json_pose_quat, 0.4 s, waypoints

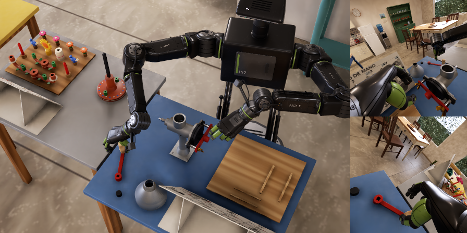R 514 -492 902, 0 -1 -100, 13 -99 1, 51, tips 15 14 124, 24 80 125, 6 80 125, -10 40 66, -21 39 59. L 457 -92 1074, -12 -38 -92, -82 55 -12, 34, tips 15 -22 124, 24 -71 125, 6 -71 125, -10 -40 66, -21 -39 60. Base. Camera 1445 28 2475, -58 -17 -80, -23 97 -3
{"right": {"position": [0.514, -0.492, 0.902], "rotation": [0.005, 0.998, 0.067, -0.001], "gripper": 0.051, "thumb": [0.015, 0.014, 0.124], "index": [0.024, 0.080, 0.125], "middle": [0.006, 0.080, 0.125], "ring": [-0.010, 0.040, 0.066], "little": [-0.021, 0.039, 0.059]}, "left": {"position": [0.457, -0.092, 1.074], "rotation": [0.144, 0.451, -0.869, 0.146], "gripper": 0.034, "thumb": [0.015, -0.022, 0.124], "index": [0.024, -0.071, 0.125], "middle": [0.006, -0.071, 0.125], "ring": [-0.010, -0.040, 0.066], "little": [-0.021, -0.039, 0.060]}, "base": [0.000, 0.000, 0.000]}

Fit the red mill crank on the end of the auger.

{"right": {"position": [0.589, -0.478, 0.868], "rotation": [0.016, 0.947, 0.320, 0.006], "gripper": 0.050, "thumb": [0.014, 0.014, 0.124], "ring": [-0.010, 0.040, 0.065]}, "left": {"thumb": [0.015, -0.023, 0.124], "little": [-0.021, -0.040, 0.059]}}
